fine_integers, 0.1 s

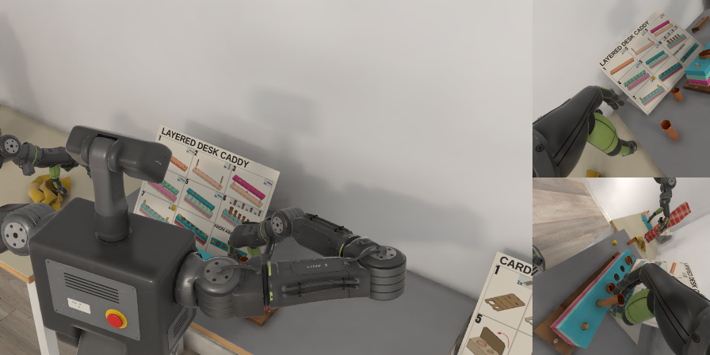R 367 -135 146, 24 8 -97, -1 100 8, 15, tips 16 30 124, 24 60 126, 6 60 125, -11 43 56, -22 42 51. L 442 403 182, 26 -24 -94, -77 54 -35, 70, tips 15 -5 124, 24 -89 125, 6 -90 125, -10 -40 66, -21 -39 59. Base. Camera -853 -616 1300, 78 28 -57, 36 -93 4
36703,-13527,14601,22,28921,1201,1485,1604,2995,12438,2421,5951,12560,643,6008,12522,-1055,4259,5594,-2204,4167,5075,44204,40284,18242,-13582,26458,-5099,6961,1504,-458,12437,2385,-8881,12531,581,-8956,12529,-973,-4009,6634,-2120,-3949,5925,0,0,0

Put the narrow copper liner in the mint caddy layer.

36761,-13532,14173,28,28916,1197,22,1732,4201,12127,2284,5288,12353,621,5496,12325,-1077,4282,5573,-2158,4168,5065,44219,40289,18237,-13581,26460,-5091,7013,1514,-393,12438,2370,-8844,12533,582,-8972,12530,-980,-4085,6602,-2093,-3952,5927,-24,-13,1
